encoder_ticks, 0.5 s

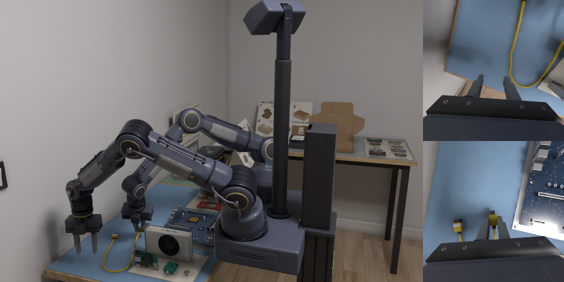R joints -37 77 -1 69 -43 60 139, 504 72 37, 16 -33 -93, -96 -29 -6, 17. L joints 10 55 1 72 -29 53 -61, 579 296 60, -1 3 -100, -93 -36 0, 45. Torso joints 589. Base. Camera -231 1205 748, 34 -90 -26, -94 -35 -2
1626,2923,2036,2833,1564,2727,3635,17,2167,2679,2059,2867,1723,2648,1350,45,589,0,0,2048

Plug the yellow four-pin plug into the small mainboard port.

1463,2830,1747,3147,1581,2215,3997,0,2061,2731,2055,2837,1729,2668,1461,45,589,0,0,2048
